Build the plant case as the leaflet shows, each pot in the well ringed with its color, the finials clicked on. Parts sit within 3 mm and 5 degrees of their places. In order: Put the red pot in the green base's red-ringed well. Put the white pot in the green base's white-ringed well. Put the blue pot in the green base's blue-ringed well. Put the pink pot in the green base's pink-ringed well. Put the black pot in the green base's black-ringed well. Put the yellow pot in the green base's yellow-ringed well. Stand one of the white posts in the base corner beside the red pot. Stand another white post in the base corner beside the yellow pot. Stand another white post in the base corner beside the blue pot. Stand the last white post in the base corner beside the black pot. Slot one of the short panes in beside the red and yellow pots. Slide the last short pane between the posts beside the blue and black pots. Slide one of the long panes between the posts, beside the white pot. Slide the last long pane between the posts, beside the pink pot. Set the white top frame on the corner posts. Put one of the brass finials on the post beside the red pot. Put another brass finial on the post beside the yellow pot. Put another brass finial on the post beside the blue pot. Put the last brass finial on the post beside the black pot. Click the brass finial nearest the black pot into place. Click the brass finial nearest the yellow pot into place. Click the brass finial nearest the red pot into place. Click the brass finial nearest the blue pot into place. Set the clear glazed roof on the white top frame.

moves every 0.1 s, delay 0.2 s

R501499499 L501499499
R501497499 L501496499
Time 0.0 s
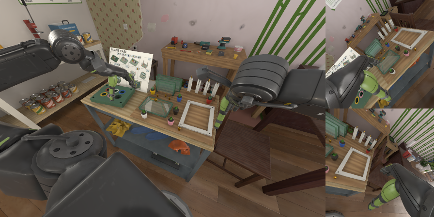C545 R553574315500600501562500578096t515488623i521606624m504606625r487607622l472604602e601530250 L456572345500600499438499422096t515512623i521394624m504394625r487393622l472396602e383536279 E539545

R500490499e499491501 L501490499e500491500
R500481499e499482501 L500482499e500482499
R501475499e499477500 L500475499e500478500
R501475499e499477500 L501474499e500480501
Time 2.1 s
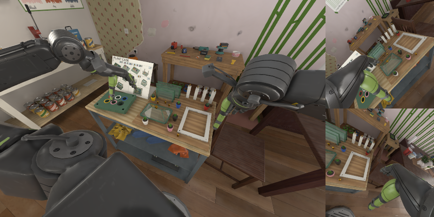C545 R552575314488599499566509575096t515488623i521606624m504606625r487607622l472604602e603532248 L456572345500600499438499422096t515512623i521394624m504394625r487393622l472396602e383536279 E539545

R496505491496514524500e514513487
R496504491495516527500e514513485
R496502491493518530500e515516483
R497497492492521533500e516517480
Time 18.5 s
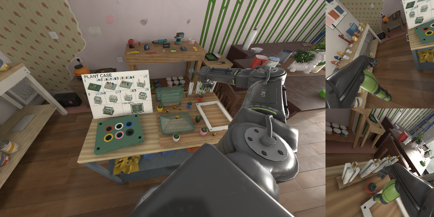C548 R574632414500600500569500572052t515513624i524580625m507580625r490540566l478539560e587555330 L376571213501600500563499422096t515512623i521394624m504394625r487393622l472396602e424535127 E461548

hold
R501508499
R502518499
R502523499
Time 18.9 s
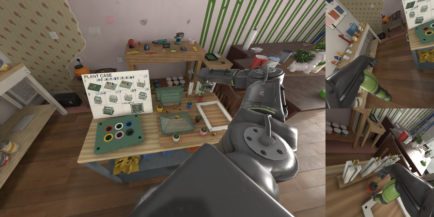C548 R574633414499600500569500572052t515513624i524580625m507580625r490540566l478539560e587556330 L376571213501600500563499422096t515512623i521394624m504394625r487393622l472396602e424535127 E461548

R501524500
R500520500
R499514499
R500506499
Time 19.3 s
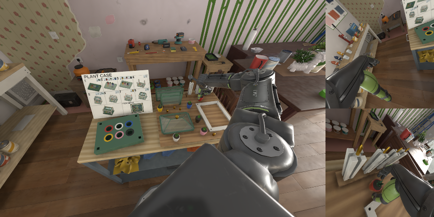C548 R575644414499600500569500572052t515513624i524580625m507580625r490540566l478539560e584558332 L376571213501600500563499422096t515512623i521394624m504394625r487393622l472396602e424535127 E461548

hold
hold
Rt500506500i500494500m500494500
R499499500t500512500i500488500m500488500
Rt500508500i500492500m500491500
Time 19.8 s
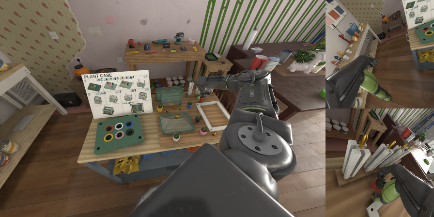C548 R575646414499600500569500572052t515513624i524580625m507580625r490540566l478539560e582560333 L376571213501600500563499422096t515512623i521394624m504394625r487393622l472396602e424535127 E461548

Rt500505500i500498500m499498500r500500499l500500499
Rt501508499i500498499m499499499r500500497l501500497
hold
Rt500508499i499495499m500495499r500500497
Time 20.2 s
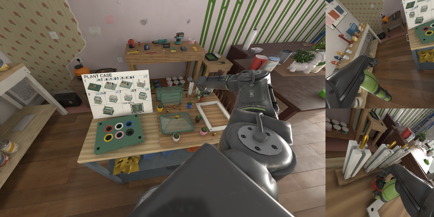C548 R574646414499600500569500572036t515521624i524572626m507572625r490540566l478539560e582560333 L376571213501600500563499422096t515512623i521394624m504394625r487393622l472396602e424535127 E461548

Ri499494499r500500497l501500497
hold
Rt500508498r500500497
Rr500500497l500500498
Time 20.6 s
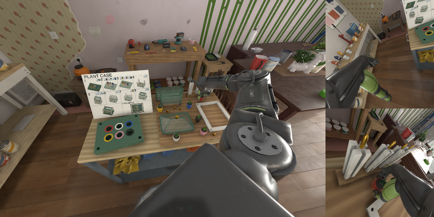C548 R574647414499600500569500572034t515523624i524572625m506572625r490540563l479539557e582560333 L376571213501600500563499422096t515512623i521394624m504394625r487393622l472396602e424535127 E461548

hold
Rr500501497l500500498
hold
R501499500
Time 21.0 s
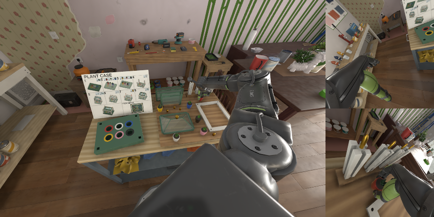C548 R574647414499600500569500572034t515523624i524571625m506571625r490540559l479539553e582560333 L376571213501600500563499422096t515512623i521394624m504394625r487393622l472396602e424535127 E461548

Rr499501499l500501499
hold
hold
R497484498r500501499l500501499
R494470496
